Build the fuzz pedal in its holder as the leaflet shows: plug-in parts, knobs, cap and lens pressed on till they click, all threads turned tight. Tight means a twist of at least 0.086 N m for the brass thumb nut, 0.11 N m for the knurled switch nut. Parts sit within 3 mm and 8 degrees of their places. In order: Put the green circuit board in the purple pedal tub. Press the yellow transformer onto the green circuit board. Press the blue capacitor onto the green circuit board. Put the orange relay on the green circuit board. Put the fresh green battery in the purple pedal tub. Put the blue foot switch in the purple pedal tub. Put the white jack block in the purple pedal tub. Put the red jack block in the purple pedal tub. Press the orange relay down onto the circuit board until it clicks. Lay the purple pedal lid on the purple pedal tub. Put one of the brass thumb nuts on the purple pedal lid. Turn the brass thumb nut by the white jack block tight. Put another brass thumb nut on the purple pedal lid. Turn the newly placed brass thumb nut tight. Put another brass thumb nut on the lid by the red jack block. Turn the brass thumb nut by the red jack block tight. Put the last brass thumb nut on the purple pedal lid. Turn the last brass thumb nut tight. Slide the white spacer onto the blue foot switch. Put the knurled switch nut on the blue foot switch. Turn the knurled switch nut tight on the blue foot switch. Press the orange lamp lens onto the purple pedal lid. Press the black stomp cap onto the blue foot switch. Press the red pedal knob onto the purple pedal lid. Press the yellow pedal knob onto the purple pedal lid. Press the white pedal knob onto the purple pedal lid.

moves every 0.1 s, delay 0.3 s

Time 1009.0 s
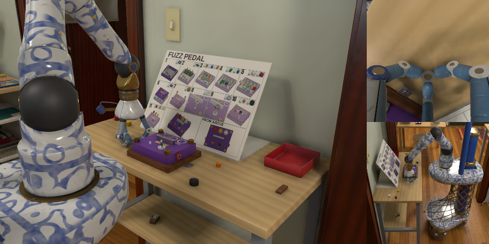C520 R458610501500600500545500590021t500482632i516509632m484509632e421486460

Rt500502498i495497497m504498497
Rt500501498i497498497m503499497
Rt500501499m502499498
Ri498499498
hold
hold
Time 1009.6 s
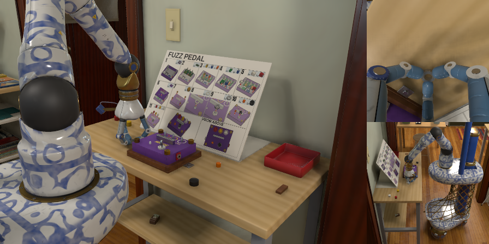C520 R458610501500600500544500590017t500483632i515508632m486508632e421486460

R500496500
R500492500
R500490500
R501490500
R501490500
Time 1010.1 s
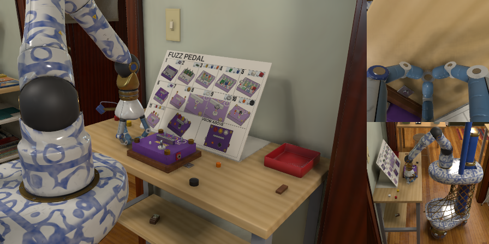C520 R458609501500600500544500590018t500483632i515508632m486508632e421486460

R500490500
R500493500
hold
hold
hold
